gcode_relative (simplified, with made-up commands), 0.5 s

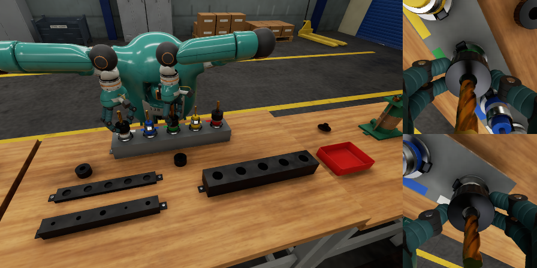R 350 -170 122, -1 0 -100, 57 -82 -1, 37, tips 0 -27 145, 12 27 146, -12 27 146. L 353 9 123, -1 0 -100, 85 -53 -1, 38, tips 0 27 145, 12 -27 146, -12 -28 146. Base. Camera 969 -61 549, -74 22 -63, 26 96 3

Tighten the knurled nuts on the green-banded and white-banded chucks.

T1 G91 G1 X0.9 Y-0.9 Z-1.2 A-0.7 B-0.5 C-54.7 S22.2
T2 G91 G1 X-0.2 Y-1.6 Z-1.4 A-0.2 B-0.2 C-55.9 S23.0
